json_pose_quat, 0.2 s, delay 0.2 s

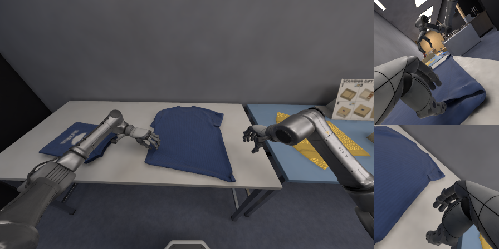R 532 -301 162, 0 0 -100, 100 8 0, 53, tips 13 16 134, 25 85 135, 6 85 135, -11 86 132. L 606 195 52, -11 -49 -86, 16 85 -50, 36, tips 14 -24 134, 25 -76 136, 6 -77 135, -11 -78 131. Base. Head 0 42. Camera 139 0 650, 74 0 -67, 0 -100 0
{"right": {"position": [0.532, -0.301, 0.162], "rotation": [0.001, -0.677, -0.736, -0.003], "gripper": 0.053, "thumb": [0.013, 0.016, 0.134], "index": [0.025, 0.085, 0.135], "middle": [0.006, 0.085, 0.135], "ring": [-0.011, 0.086, 0.132]}, "left": {"position": [0.606, 0.195, 0.052], "rotation": [0.030, -0.093, -0.961, 0.258], "gripper": 0.036, "thumb": [0.014, -0.024, 0.134], "index": [0.025, -0.076, 0.136], "middle": [0.006, -0.077, 0.135], "ring": [-0.011, -0.078, 0.131]}, "base": [0.000, 0.000, 0.000], "head": [-0.001, 0.732]}

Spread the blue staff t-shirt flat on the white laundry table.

{"right": {"position": [0.533, -0.301, 0.162], "index": [0.025, 0.086, 0.135]}, "left": {"position": [0.610, 0.184, 0.038], "rotation": [0.047, -0.152, -0.947, 0.281], "gripper": 0.035, "thumb": [0.014, -0.025, 0.135]}, "head": [-0.001, 0.730]}
